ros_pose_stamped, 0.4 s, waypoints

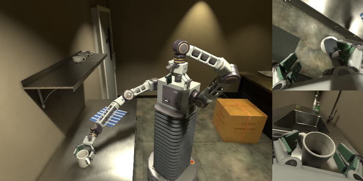R 951 -138 73, 80 50 -33, 53 -85 -1, 111. L 451 258 573, 0 0 -100, 0 -100 0, 112. Camera 1216 727 944, -62 -67 -41, -73 68 -3
right_pose: {position: {x: 0.9512, y: -0.1383, z: 0.0734}, orientation: {x: -0.786, y: -0.222, z: -0.554, w: 0.161}}
right_gripper: {position: 0.1108}
left_pose: {position: {x: 0.4509, y: 0.2576, z: 0.5731}, orientation: {x: 1.000, y: 0.000, z: -0.001, w: 0.000}}
left_gripper: {position: 0.1120}

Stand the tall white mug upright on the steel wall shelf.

right_pose: {position: {x: 0.9506, y: -0.1383, z: 0.0739}, orientation: {x: -0.786, y: -0.222, z: -0.554, w: 0.161}}
right_gripper: {position: 0.0483}
left_pose: {position: {x: 0.4506, y: 0.2575, z: 0.5732}, orientation: {x: 1.000, y: 0.000, z: 0.000, w: 0.000}}
